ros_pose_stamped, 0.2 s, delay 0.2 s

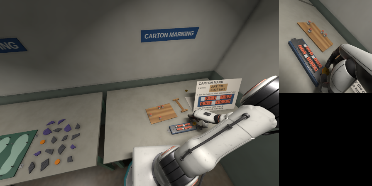R 360 -316 52, 2 1 -100, 85 53 2, 12, tips 25 42 154, 25 87 156, 9 63 92, -15 60 82, -31 58 74. Base. Camera 20 151 826, 67 -3 -74, -5 -100 0
pose: {position: {x: 0.3596, y: -0.3163, z: 0.0519}, orientation: {x: 0.482, y: 0.876, z: 0.008, w: 0.007}}
gripper: {position: 0.0115}
thumb: {thumb_x: 0.0249, thumb_y: 0.0424, thumb_z: 0.1542}
index: {index_x: 0.0249, index_y: 0.0874, index_z: 0.1563}
middle: {middle_x: 0.0093, middle_y: 0.0630, middle_z: 0.0917}
ring: {ring_x: -0.0146, ring_y: 0.0598, ring_z: 0.0815}
little: {little_x: -0.0309, little_y: 0.0585, little_z: 0.0740}
base: {forward: 0.0000, left: 0.0000, turn_left: 0.000}

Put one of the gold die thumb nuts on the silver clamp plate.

pose: {position: {x: 0.3592, y: -0.3169, z: 0.0504}, orientation: {x: 0.482, y: 0.876, z: 0.005, w: 0.009}}
gripper: {position: 0.0000}
thumb: {thumb_x: 0.0243, thumb_y: 0.0459, thumb_z: 0.1530}
index: {index_x: 0.0258, index_y: 0.0842, index_z: 0.1554}
middle: {middle_x: 0.0092, middle_y: 0.0627, middle_z: 0.0924}
ring: {ring_x: -0.0140, ring_y: 0.0603, ring_z: 0.0819}
little: {little_x: -0.0303, little_y: 0.0585, little_z: 0.0740}
base: {forward: -0.0002, left: 0.0001, turn_left: 0.000}
